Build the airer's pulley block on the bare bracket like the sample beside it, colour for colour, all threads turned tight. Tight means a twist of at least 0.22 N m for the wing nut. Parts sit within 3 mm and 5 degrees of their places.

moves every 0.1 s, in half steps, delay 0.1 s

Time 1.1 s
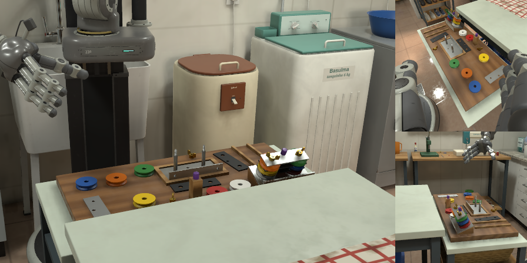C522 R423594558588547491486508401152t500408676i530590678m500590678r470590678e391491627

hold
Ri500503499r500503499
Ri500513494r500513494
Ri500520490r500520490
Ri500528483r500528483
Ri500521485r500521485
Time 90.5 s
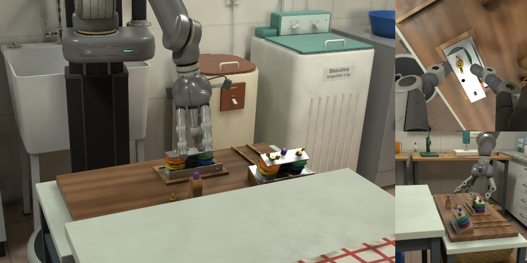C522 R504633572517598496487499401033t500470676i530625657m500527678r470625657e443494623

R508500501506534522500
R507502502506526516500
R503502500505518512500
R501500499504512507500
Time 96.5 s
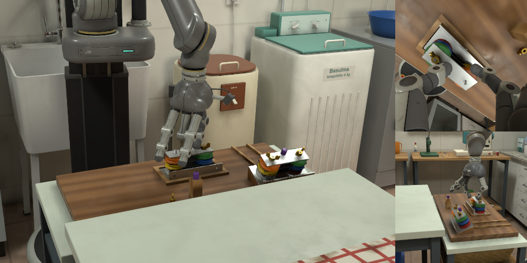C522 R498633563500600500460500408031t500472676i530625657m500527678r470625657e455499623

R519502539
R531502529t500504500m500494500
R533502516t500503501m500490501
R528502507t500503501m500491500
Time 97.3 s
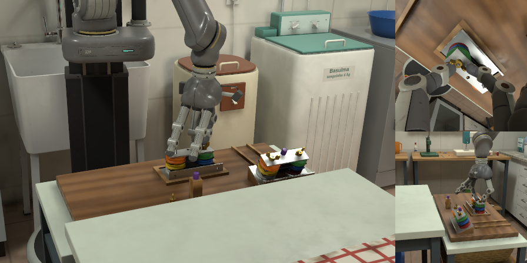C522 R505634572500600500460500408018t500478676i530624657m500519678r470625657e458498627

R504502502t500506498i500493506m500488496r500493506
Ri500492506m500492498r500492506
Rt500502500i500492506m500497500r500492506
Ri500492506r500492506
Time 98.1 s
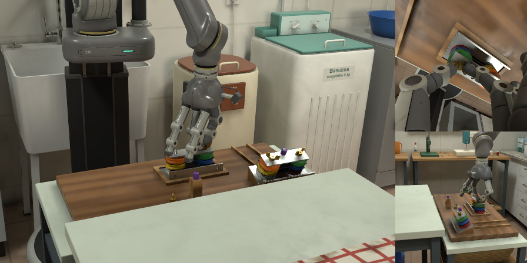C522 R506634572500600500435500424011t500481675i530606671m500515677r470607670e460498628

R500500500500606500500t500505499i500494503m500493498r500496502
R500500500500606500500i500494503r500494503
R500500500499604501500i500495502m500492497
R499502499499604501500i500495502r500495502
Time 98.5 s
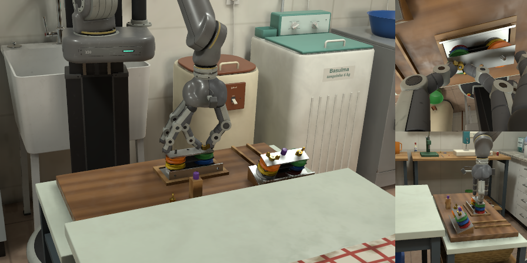C522 R506634572501600501400501495010t500481675i530599674m500515678r470601674e467498634

R500502500500596500500t500504499m500494498r500496502
R500500500500574500500t500503499i500501500m500496499r500499500
R499502499500554500500i500505498r500504498e514504509
R499502499500540500500t500502499i500507496m500496499r500507496
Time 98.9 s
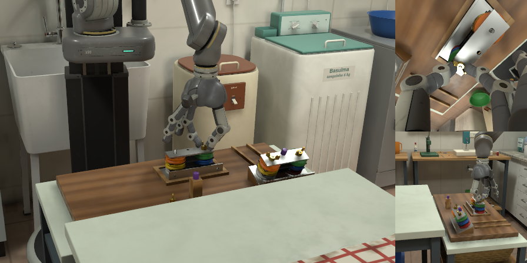C522 R506634573501600500417501556012t500481676i530597675m500516678r470597675e473499639

R499502499500528500500i500508496m500496499r500509496
R499502499500520500500t500502499i500508495m500497499r500508496
R499502499500514500500i500507496m500496499r500507496
R499502499500508500500t500503499m500495498
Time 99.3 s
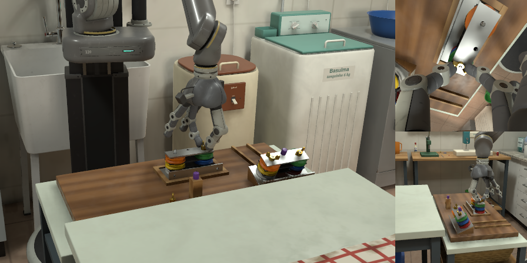C522 R506634573501600500429501570013t500480676i530606670m500516678r470607670e475499640

Rt500504499i500501500m500494498r500500499
Ri500497502m500493498r500497502
Rt500505498i500494503r500495503
R499502499500496500500t500503499i500497501m500496499r500497502
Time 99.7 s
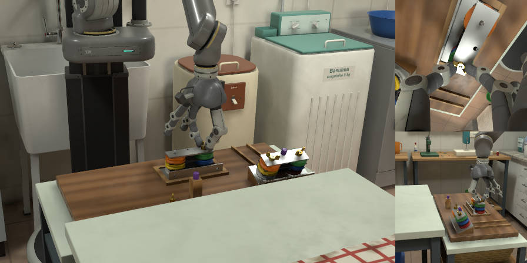C522 R506634573501600500430501571013t500480676i530607670m500516678r470608670e475500640

R499502499500476500500t500501500i500503498m500499500r500501499
R499494499500466500500t500498500m500501500r500503498
R499478499500480500500t500497500m500503500
R496466493497490503500t500499500m500501500
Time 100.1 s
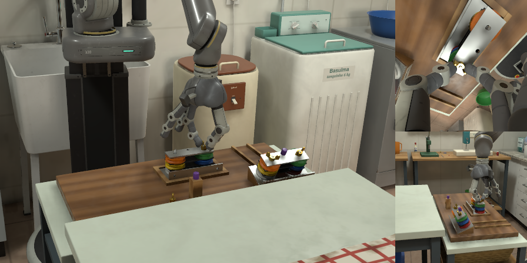C522 R506633572501600500419501559014t500479676i530608669m500517678r470607670e474499640

R490468480493484507500t500499500i500503499m500503500r500503498
R482480462485474510500i500509494r500509494
R475496445481464514500i500511492r500512492
R471508435474458515500i500510492r500511492
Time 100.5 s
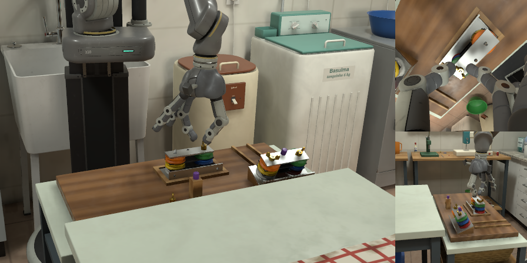C522 R503627566495600491411500545018t500478676i530614665m500519678r470613666e473497642

R466512429469454514500i500507494r500507494
R465512427467450511500i500505496r500504496
R461512425465448509500r500503497
R461512425466450506500
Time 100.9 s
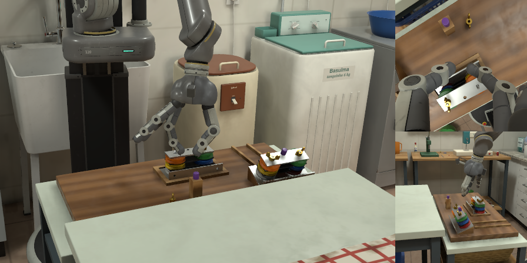C522 R496630549494594467401497510018t500478676i530624658m500520678r470623658e474498641

R465512430466454501500
R467514438469458498500r500501499
R471520449475464498500
R480528462482474497500
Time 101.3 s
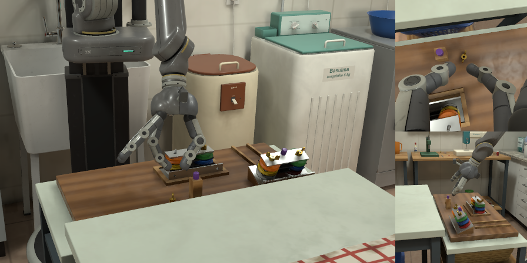C522 R488632534507584446403494477018t500478676i530625657m500520678r470624657e469499635

R488534481489486496500
R496530496
R500516500
hold
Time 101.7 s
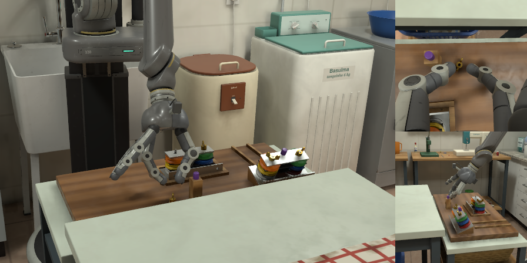C522 R486639530514580442405493469018t500478676i530625657m500520678r470625657e466503628

hold
hold
R500502500
R500514500500498500500
R500526500500496500500
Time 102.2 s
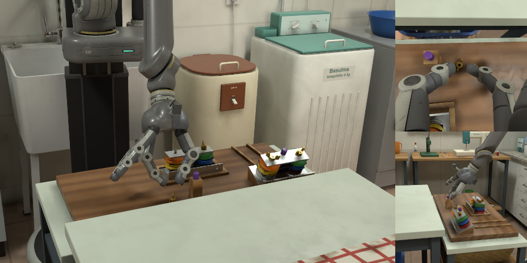C522 R486639530514580441405493469018t500478676i530625657m500520678r470625657e467504627

R497536500500496500500e511524485
R497538500t500504500m500496500
R501530501m500495500
R500520500t500504500m500495500
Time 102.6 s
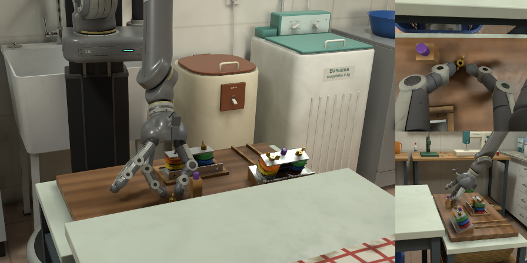C522 R486647530515580442406493467015t500480676i530625657m500518678r470625657e469508624

Rt500504500m500495500
R497506500500500500500t500504500m500495500
Rt500504500m500495500
Rt500504500m500495500
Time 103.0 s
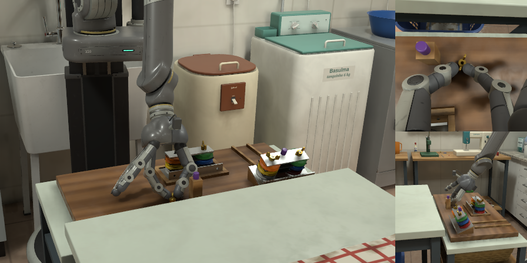C522 R487648530516580442406494466005t500483676i530625657m500512678r470625657e469510624

Rt500504500m500495500
Rt500505500m500499500
R496504501t500503499m500494497r500499502
R496492501t500507497i500496504m500487494r500495504
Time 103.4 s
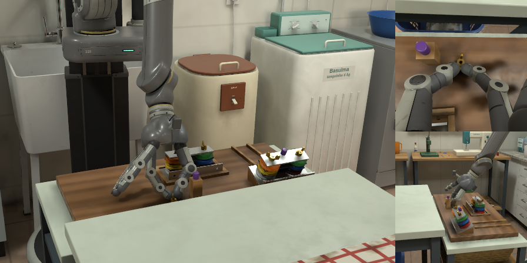C522 R487648530516580442406494466001t500486676i530625657m500510679r470625657e469510623

R497478505t500510495i500492507m500481491r500493506
R500464527500504500500t500508496i500491507m500485493r500492506
R502460557500506500500t500504498i500492506m500491496r500492506
R505456578499508501500t500503498i500492506m500492496r500492506
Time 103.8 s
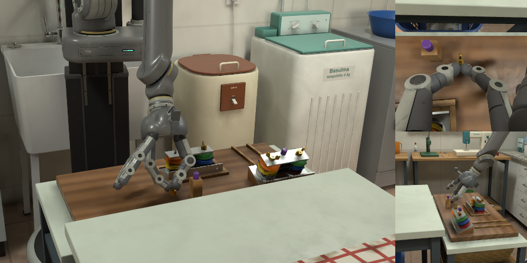C522 R486643534515580441405494468000t500487675i530616664m500508678r470617663e469506627

R504454590500510503500t500505498i500492505m500490496r500492505
R504452595501510501500t500506497i500492505m500489495r500492505
R501454595500510500500t500508497i500494504m500488494r500492505
R502458587500510500500t500509496i500493504m500486493r500492505
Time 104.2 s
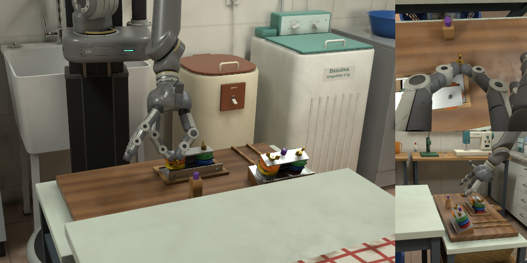C522 R487632554511580441404494474000t500486675i530607671m500508678r470607669e475495646

R503466575501508501500t500510496m500484492r500492504
R501488550501506501500i500497502r500491504
R501508526i500497501e522510531
R499512508t500508497m500487494r500496502e518512514
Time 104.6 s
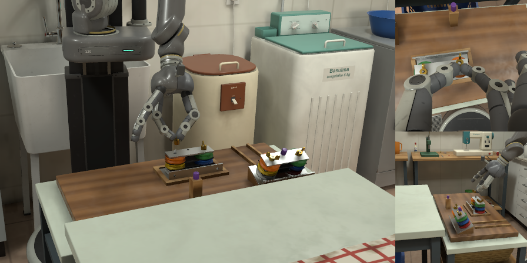C522 R487627568507580440402494479000t500486675i530601674m500508677r470597675e477489663

Rt500504499m500492497e505504503
Rt500503499i500497501m500494498r500500501
Rm500494497r500501500
Ri500499500r500502499
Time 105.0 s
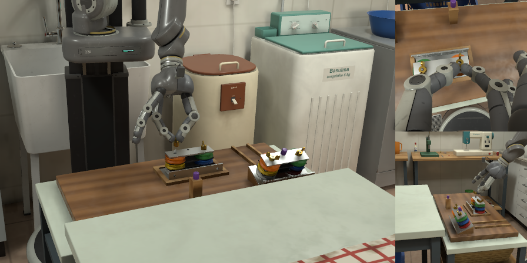C522 R487628569507580440402493479000t500486675i530597675m500508678r470595676e479490664

hold
R501500501
hold
hold
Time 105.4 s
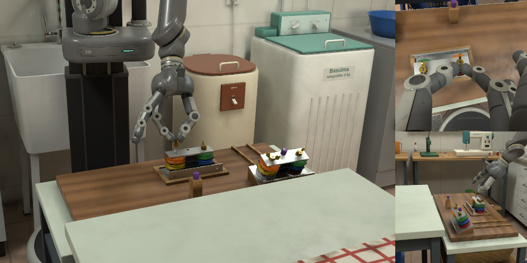C522 R487628569507580440402493479000t500486675i530597675m500509678r470597675e480490664

hold
R497502497
R495506497497498500500
R496510498
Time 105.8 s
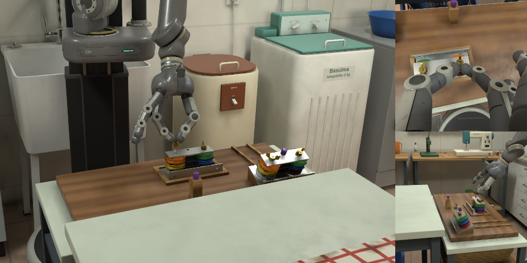C522 R487629569507580440402493479000t500486675i530597675m500509678r470597675e480491664

R497514500500500500500
R500516500
R500514500
R500508500
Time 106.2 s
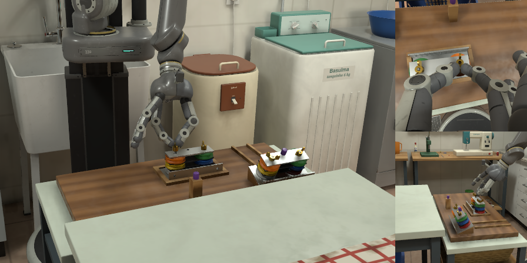C522 R487632569507579440403493479000t500486675i530597675m500509678r470597675e481493662

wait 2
Rt500505498m500493497
Rt500503499m500495498
Rt500501499m500498499
R500500500t500499500m500501500
Rt500498500m500502500
Rt500497500m500503500
Rt500495500m500504500
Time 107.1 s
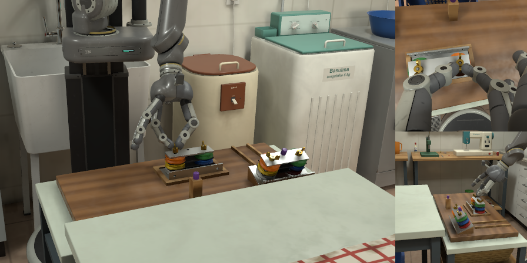C522 R487633569507579440403493479003t500484675i530597675m500510678r470597675e482493662

Rt500488500i500513493m500514500r500513493
Rt500483500i500520488m500519500r500517490
Rt500487500i500519488r500516490
Ri500515489r500514490
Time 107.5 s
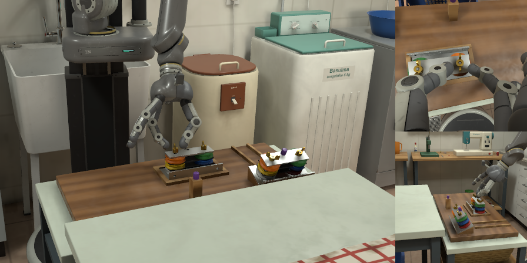C522 R487633568507579440403493479030t500472676i530611667m500525678r470610668e482493662

Ri500509493r500511492
Ri500506495r500509493
hold
Ri500502498
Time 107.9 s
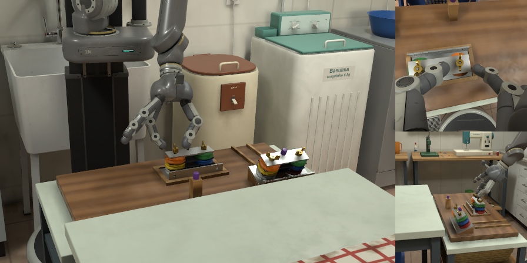C522 R487633569507580440403493479041t500467676i530623658m500531678r470624658e482493662

R500500500500498500500
R500500500503492500500
R499500499506484500500
R497500497507474502500
R497500497508466501500
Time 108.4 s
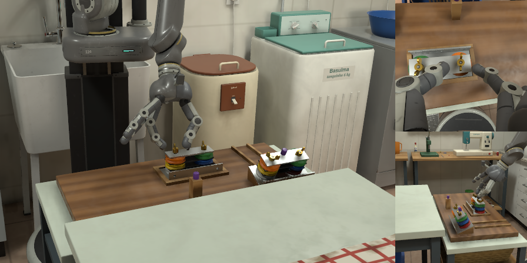C522 R487633569511581442404493473041t500467676i530624657m500531678r470624657e478491658

R497498497508466501500
R499498496510468502500
R500500497508468503500
R499498496508470503500
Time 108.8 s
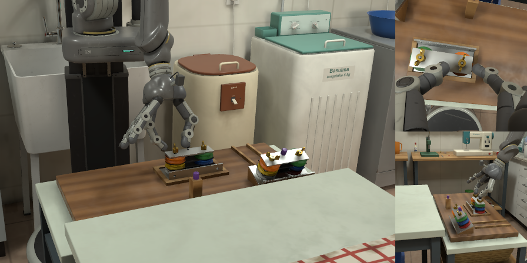C522 R487633568523584451414494449041t500467676i530624657m500531678r470624657e463487646

R499498499507476502500e437492462
R499500499506480500500
R501500499505482503500
R499500499505482503500
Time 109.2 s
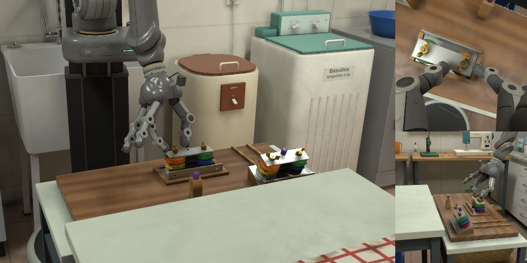C522 R487633568529587460426494433041t500467676i530624657m500531678r470624657e450485637

R499502499504482502500
R499500499504482502500
R500502500505482503500
R499502499504482502500
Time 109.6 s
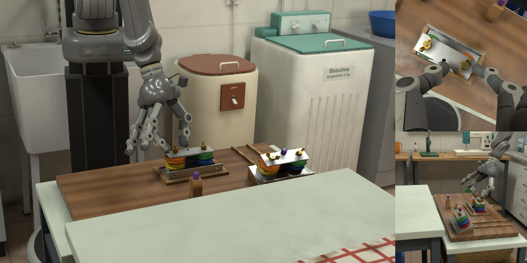C522 R487633567532589467436495424041t500467676i530624657m500531678r470624657e436486630

R500500497503482503500
R501500499503484503500
R501500499504484502500
R500500497504484502500
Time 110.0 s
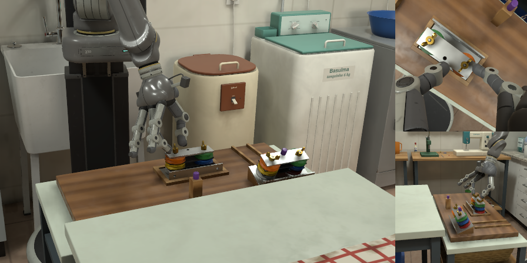C522 R487633567533590473447495416041t500467676i530624657m500531678r470624657e419490622

R499500499503482503500
R501500499504476504500
R503500497505464509500
R500500494506456510500
